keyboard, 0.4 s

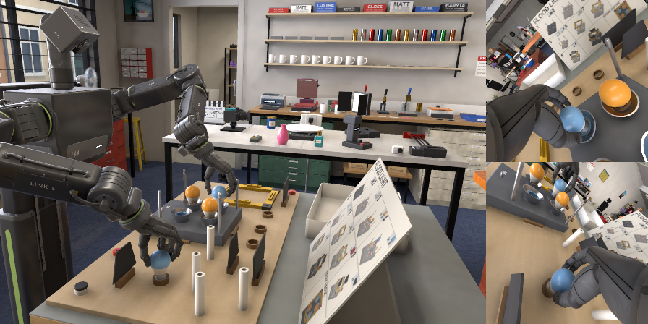R -169 407 708, 0 100 0, 81 0 59, 38, tips 12 14 104, 20 64 105, 5 65 105, -8 36 47, -18 35 43. L -59 364 1018, -1 100 -1, -98 0 18, 45, tips 12 -10 104, 20 -68 105, 5 -68 106, -8 -35 54, -18 -33 48. Base. Camera 476, 1 26 97, 100 -3 0

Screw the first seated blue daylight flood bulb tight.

R> x15 L> a1 q40 ring 0 1 1 little 0 0 3
